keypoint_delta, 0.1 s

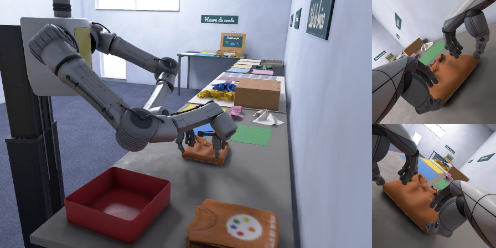R 147 522 1166, 2 96 27, 9 -27 96, 35, tips 14 25 134, 25 76 135, 6 76 135, -11 78 131. L 20 524 1206, 17 96 20, -64 26 -73, 36, tips 14 -25 134, 25 -76 135, 7 -77 135, -11 -78 131. Base. Camera 586, 1 33 94, 100 -3 0

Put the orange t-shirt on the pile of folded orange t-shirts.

R500511501500502496501499505t500499499i500500500m500500500 L502510502498502497503500503t499500500i500500500 B500500500
